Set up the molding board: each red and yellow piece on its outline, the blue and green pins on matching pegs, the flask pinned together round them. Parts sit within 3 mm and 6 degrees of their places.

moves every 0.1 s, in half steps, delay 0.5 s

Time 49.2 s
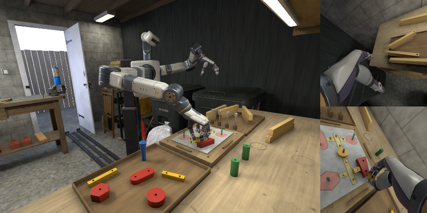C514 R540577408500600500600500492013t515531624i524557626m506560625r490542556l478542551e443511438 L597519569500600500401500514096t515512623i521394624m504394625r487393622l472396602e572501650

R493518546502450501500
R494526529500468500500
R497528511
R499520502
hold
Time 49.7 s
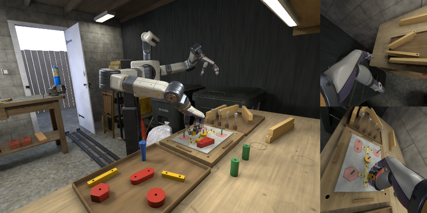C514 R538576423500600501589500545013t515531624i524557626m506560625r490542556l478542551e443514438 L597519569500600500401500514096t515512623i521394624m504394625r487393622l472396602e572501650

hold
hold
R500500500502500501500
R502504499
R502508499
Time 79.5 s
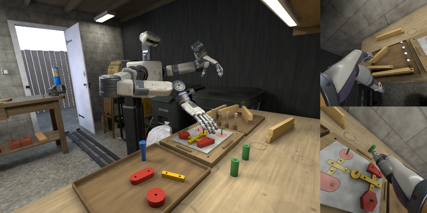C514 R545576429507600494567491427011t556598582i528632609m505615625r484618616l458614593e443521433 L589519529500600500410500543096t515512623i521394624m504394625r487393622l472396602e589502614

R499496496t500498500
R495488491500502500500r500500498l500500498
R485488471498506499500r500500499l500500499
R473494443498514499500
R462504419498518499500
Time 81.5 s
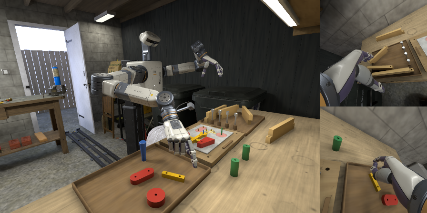C514 R518581373504599487528486405000t533578595i529610621m506540564r490538559l478537554e434520435 L589519529500600500410500543096t515512623i521394624m504394625r487393622l472396602e589502614

R468518432498518501500
R479518456498512501500
R490514480
R498506492
hold
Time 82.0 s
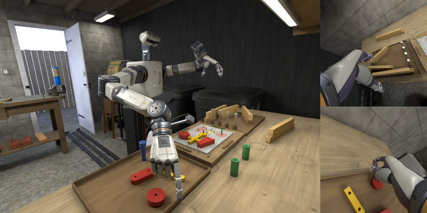C514 R506585347501599484507484402000t533578595i529610621m506540564r490538559l478537554e443523434 L589519529500600500410500543096t515512623i521394624m504394625r487393622l472396602e589502614

hold
hold
hold
hold
R500502500
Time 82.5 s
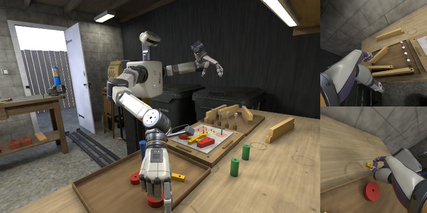C514 R501589336499599483498483401000t533578595i529610621m506540564r490538559l478537554e452527433 L589519529500600500410500543096t515512623i521394624m504394625r487393622l472396602e589502614

R501506502
R501512502
R501512502
R501512502
R501512502
R500514500
R502512499
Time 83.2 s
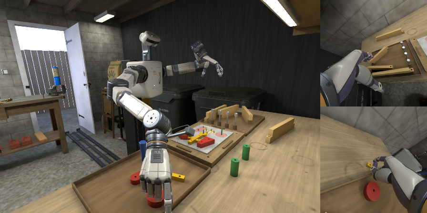C514 R501589336499599483498483402000t533578595i529610621m506540564r490538559l478537554e452527433 L589519529500600500410500543096t515512623i521394624m504394625r487393622l472396602e589502614

R502512499
R502512499
R500512500
R500510500
R498506501
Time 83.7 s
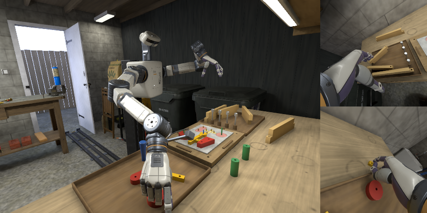C514 R501593337499599483498483402000t533578595i529610621m506540564r490538559l478537554e453528433 L589519529500600500410500543096t515512623i521394624m504394625r487393622l472396602e589502614

hold
R500500500
hold
hold
Ri500499501
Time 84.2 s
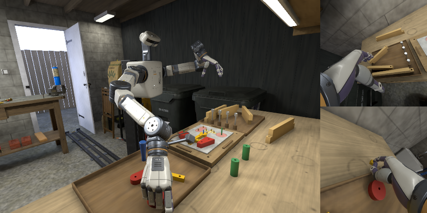C514 R502595337499598483498483402000t533578595i529610621m506540564r490538559l478537554e454529433 L589519529500600500410500543096t515512623i521394624m504394625r487393622l472396602e589502614

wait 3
Ri501500500
R502504501i500499500
R506504505
R512504511500500500500i500500499
R518502520i500499500
R524502526
R529502529i500498501
R532502532
R535502534i501497501
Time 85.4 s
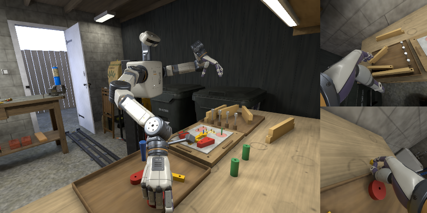C514 R502595337499598482498482402000t533578595i529611621m506540564r490538559l478537554e454529433 L589519529500600500410500543096t515512623i521394624m504394625r487393622l472396602e589502614

R533502534
R533504534
R533504534i500497501
R535502534
R535504534i500496502
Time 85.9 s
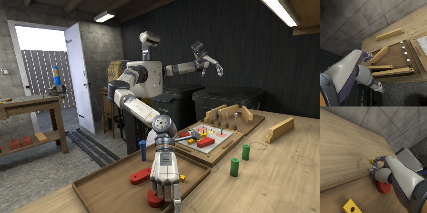C514 R508595343500598482498482402000t533578595i529611621m506540564r490538559l478537554e452529433 L589519529500600500410500543096t515512623i521394624m504394625r487393622l472396602e589502614

R535504534
R533504534
R533504534
R533504534i500495502
R535504534
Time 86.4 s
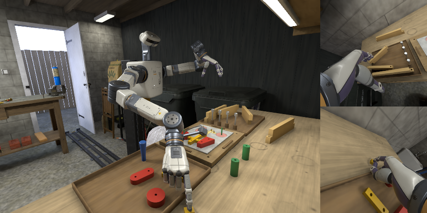C514 R517595353500598482498482402000t533578595i529611621m506540564r490538559l478537554e453529434 L589519529500600500410500543096t515512623i521394624m504394625r487393622l472396602e589502614

R534504532
R532504530
R527504528i500496501
R521504521
R514504513i500495501
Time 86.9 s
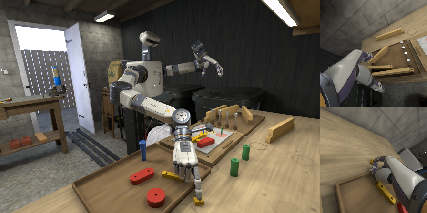C514 R525595361500598482498482402000t533578595i529611621m506540564r490538559l478537554e455530434 L589519529500600500410500543096t515512623i521394624m504394625r487393622l472396602e589502614

R508504506
hold
hold
Ri500495502
hold
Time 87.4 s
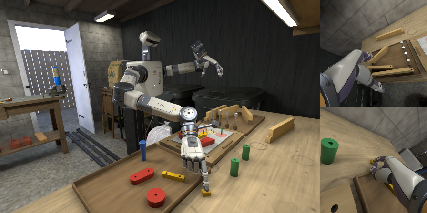C514 R532595368500598482498482402000t533578595i529610621m506540564r490538559l478537554e458532434 L589519529500600500410500543096t515512623i521394624m504394625r487393622l472396602e589502614

R499500498
R499492498i500496502
R499478498
R500464500i500499501
R500462500i500503499
R500470500i500504498
R499482498
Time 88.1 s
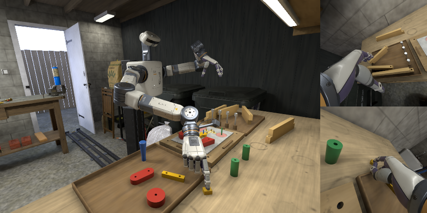C514 R533595369500598482498482402000t533578595i529609622m506540564r490538559l478537554e459532434 L589519529500600500410500543096t515512623i521394624m504394625r487393622l472396602e589502614

hold
hold
hold
R500492500
R500486500
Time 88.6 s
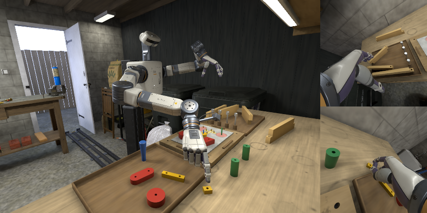C514 R533588369500598482498482402000t533578595i529608622m506540564r490538559l478537554e457529433 L589519529500600500410500543096t515512623i521394624m504394625r487393622l472396602e589502614

R500480500
R500482500
R500488500
hold
hold
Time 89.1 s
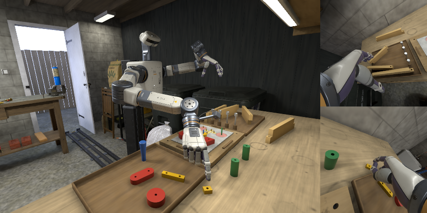C514 R533586368500598483498483402000t533578595i529610621m506540564r490538559l478537554e457529433 L589519529500600500410500543096t515512623i521394624m504394625r487393622l472396602e589502614

hold
Rt500493508i499500501m500499504
Rt497473523i498498502m500500523r500500501
Rt490439531i496497502m500526552r500501503l501501501
Rt487429521i496496502m500559553r500502506l501501503
Rt486440504m501557532
Rt491465496m501540508l500501504
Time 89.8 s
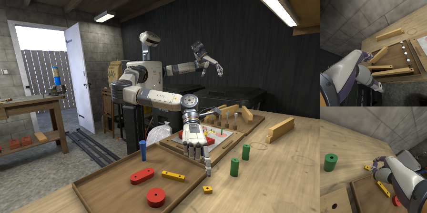C514 R533583369499598483498483402000t533578595i529610621m506540564r490538559l478537554e456528433 L589519529500600500410500543096t515512623i521394624m504394625r487393622l472396602e589502614

Rm501517500r500501502
hold
hold
R499496498t499512501i500488501m500492499l501500500
R501494498t499516501i500485501m500489499
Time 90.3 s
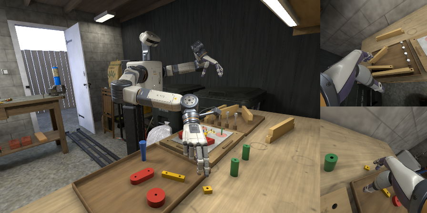C514 R533583369499598483498483402088t518497626i524606624m506594626r490539564l479538557e456528433 L589519529500600500410500543096t515512623i521394624m504394625r487393622l472396602e589502614

R501492496502500499500t500514501i500487500m500488500
R502494493t500512500i500489500m500487500
R501496489504498499500t500514500i500488500m500488500
R502500487504496499500t500512500i500488500m500488500
R503502482506496500500t500504500i500495500m500490500
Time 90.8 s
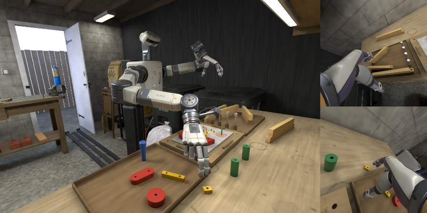C514 R533583368499598483498483402089t515495624i524597626m506600625r490540566l479539560e456528433 L589519529500600500410500543096t515512623i521394624m504394625r487393622l472396602e589502614

R505504480506494500500t500502500i500496500m500495500
R504504478506494500500t500499500i500499500m500501500
R503506476508494500500t501506500i500496500m500498500r500500499l500500499
R505508476508494500500t500502500i500499500r500500501l500501500
R505510474508494500500t500507499i500496499m500495499r500500499
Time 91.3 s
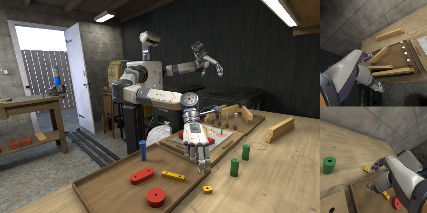C514 R533582366500599486500486401047t515516624i524578625m506579625r490540566l479539559e458528433 L589519529500600500410500543096t515512623i521394624m504394625r487393622l472396602e589502614

R507510475508494500500t500499500i500501500m500499500r500500501l500500501
R505510474506494500500t500498500
R505514476507494502500
R503516476507494502500
R505514482506496500500
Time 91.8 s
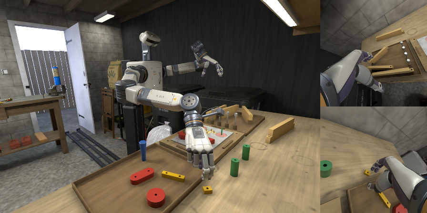C514 R534584360501600492505492400041t515519624i524575625m506576625r490540566l479539559e462528433 L589519529500600500410500543096t515512623i521394624m504394625r487393622l472396602e589502614

R503512489
R501508496
hold
hold
hold
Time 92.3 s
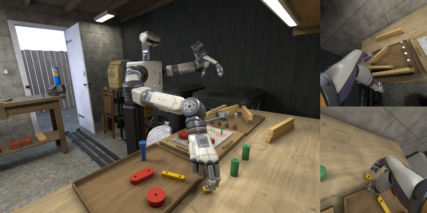C514 R536587354500600500511500401042t515518624i524575625m506575625r490540566l479539560e470529435 L589519529500600500410500543096t515512623i521394624m504394625r487393622l472396602e589502614

R500504500t500505500i500495500m500496500
R498510501
R498520501t500505500i500495500m500496500
R500524500500502500500t500504500i500495500m500496500
R500522500t500504500i500495500m500496500
R501516502t500504500i500495500m500496500
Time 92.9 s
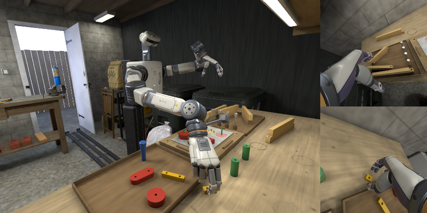C514 R536588353500600500511500401042t515518624i524575625m506575625r490540566l479539560e473530435 L589519529500600500410500543096t515512623i521394624m504394625r487393622l472396602e589502614

R500508500t500504500i500495500m500496500
Rt500504500i500495500m500496500
R500500500t500504500i500495500m500496500
Rt500504500i500495500m500496500
Rt500504500i500494500m500496500
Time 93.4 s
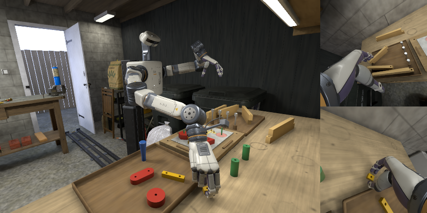C514 R536593353500600500510500400028t515525624i524567625m506569625r490540566l479539560e474532436 L589519529500600500410500543096t515512623i521394624m504394625r487393622l472396602e589502614

Rt500499500i500500499m500495500
Rt501508498i499496498m500497499r500500499l500500499
Rt502517494i498493497m499495497r500500497l501500497
Rt502524492i498489497m499493496
Rt502522492i498489496r500500497l501501497
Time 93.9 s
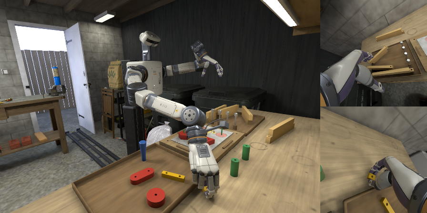C514 R536594354500600500510500400016t515530625i524560626m506562625r490540566l479539560e474532436 L589519529500600500410500543096t515512623i521394624m504394625r487393622l472396602e589502614

Ri498488496m500491496r500500497
R500494500r500500497l500500498
R500482500r500500497l500500498
R504462507500494500500e483476490
R509442524500484500500t502520493r500501497l500501498
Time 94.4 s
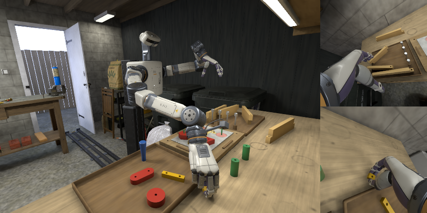C514 R536594354500600500510500400013t515532624i524559626m506561625r490540564l479539558e474532436 L589519529500600500410500543096t515512623i521394624m504394625r487393622l472396602e589502614

R516438547500468500500
R525454570502452499500l500501498
R531472585502442499500r499501498l500501498
R535486592502438499500
R535490592502438499500
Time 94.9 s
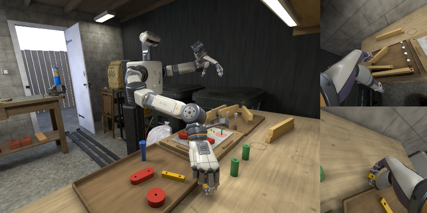C514 R536590354500600500511500401013t515532624i524559626m506561625r490540560l479540554e473530435 L589519529500600500410500543096t515512623i521394624m504394625r487393622l472396602e589502614

R537490591502436499500r500502499
R537490591502436499500
R535490592502436499500
R535492592502436499500
R535492590502438499500e502496499
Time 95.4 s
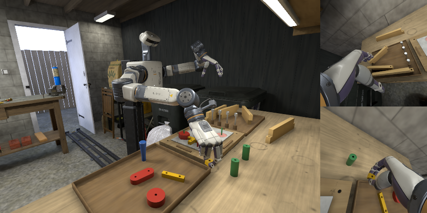C514 R542580371500600500549500413013t515532624i524559626m506561625r490541556l478542551e457526433 L589519529500600500410500543096t515512623i521394624m504394625r487393622l472396602e589502614

R537490591502438499500
R537488591502438499500
R535492590502438499500
R535490592502438499500
R535490592500438500500
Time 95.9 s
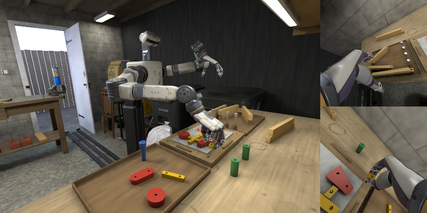C514 R552577397499600500590501457013t515532624i524559626m506561625r490543556l478542551e452525433 L589519529500600500410500543096t515512623i521394624m504394625r487393622l472396602e589502614

R535490590500438500500
R535492590502438499500e549506504
R536496589502438499500
R532508582500444500500
R526530569500452500500
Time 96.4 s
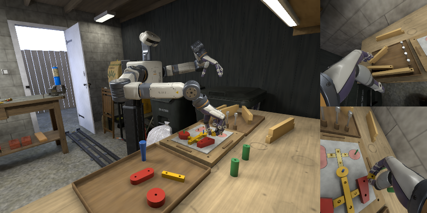C514 R561574420499600500599501510013t515532624i524559626m506561625r490543556l478542551e459527433 L589519529500600500410500543096t515512623i521394624m504394625r487393622l472396602e589502614

R517542545500468500500
R508540521
R502528506
hold
hold
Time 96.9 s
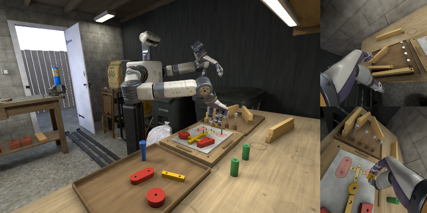C514 R569573441500600500583500555013t515532624i524559626m506561625r490543556l478542551e470529434 L589519529500600500410500543096t515512623i521394624m504394625r487393622l472396602e589502614

hold
R499500498
R497504497502502501500
R497506497502504501500
R498508499
